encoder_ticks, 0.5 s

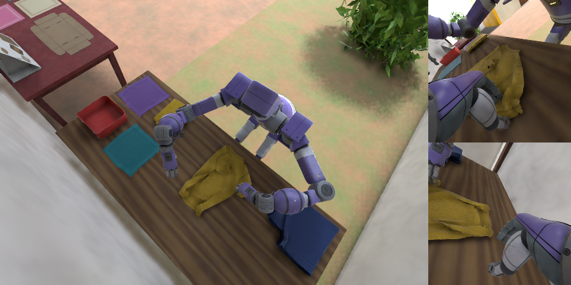R joints 107 30 -32 79 73 -95 -20, 631 -152 122, 0 0 -100, 58 82 0, 52, tips 15 13 124, 21 80 125, 4 80 125, -13 81 122. L joints 111 66 -72 109 118 -76 -61, 446 198 15, -1 -1 -100, 16 99 -1, 38, tips 15 -20 124, 21 -73 126, 4 -73 125, -13 -73 122. Torso joints 250. Base. Camera 817 210 1196, -36 -26 -89, -67 74 6
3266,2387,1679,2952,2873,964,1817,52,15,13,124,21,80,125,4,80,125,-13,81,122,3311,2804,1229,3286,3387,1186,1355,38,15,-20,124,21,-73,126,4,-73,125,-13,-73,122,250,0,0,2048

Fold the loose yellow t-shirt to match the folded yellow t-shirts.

3267,2386,1678,2950,2873,964,1817,52,15,13,124,21,81,125,4,81,125,-13,81,122,3310,2804,1227,3287,3381,1185,1355,23,15,-28,124,21,-63,126,4,-65,126,-13,-64,122,250,0,0,2048
